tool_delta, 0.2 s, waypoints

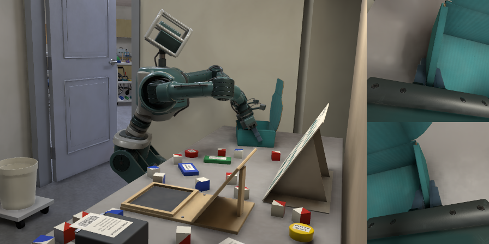R 372 417 1741, 50 86 -6, -11 0 -99, 8. L 385 432 1992, 47 88 -5, -11 0 -99, 9. Base. Camera 1218, 1 19 98, 100 -3 0

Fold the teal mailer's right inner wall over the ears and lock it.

R494503516500500500499 L499499506499504502491 B500500500
